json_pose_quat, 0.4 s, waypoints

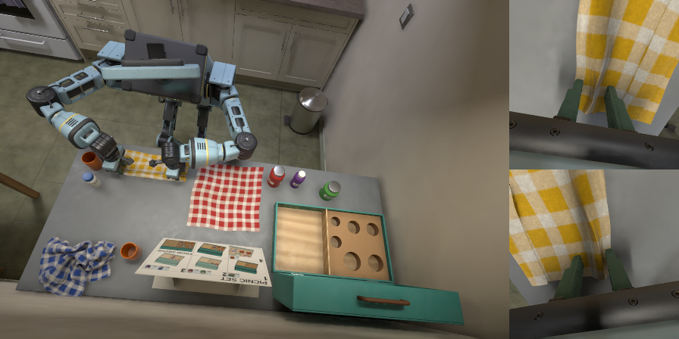R 526 -136 14, 0 0 -100, 100 3 0, 32. L 512 118 14, 0 0 -100, -100 -3 0, 31. Base. Camera 957 390 1111, -44 7 -90, -13 98 13
{"right": {"position": [0.526, -0.136, 0.014], "rotation": [0.001, 0.696, 0.718, -0.001], "gripper": 0.032}, "left": {"position": [0.512, 0.118, 0.014], "rotation": [0.002, 0.719, -0.695, 0.000], "gripper": 0.031}, "base": [0.000, 0.000, 0.000]}

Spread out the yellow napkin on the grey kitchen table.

{"right": {"position": [0.520, -0.136, 0.011], "gripper": 0.020}, "left": {"position": [0.505, 0.118, 0.011], "gripper": 0.020}}
